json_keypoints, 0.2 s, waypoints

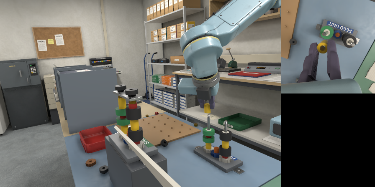R 569 -67 177, -43 -25 -87, -50 87 0, 16. Camera 981 324 344, -42 -88 -22, -89 45 -8
{"arm": {"points": [619.7, -37.2, 281.3, 577.8, -82.4, 176.8, 559.5, -50.8, 176.8]}}

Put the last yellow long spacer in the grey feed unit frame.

{"arm": {"points": [610.5, -43.5, 276.3, 564.9, -82.0, 171.8, 554.5, -64.5, 171.8]}}
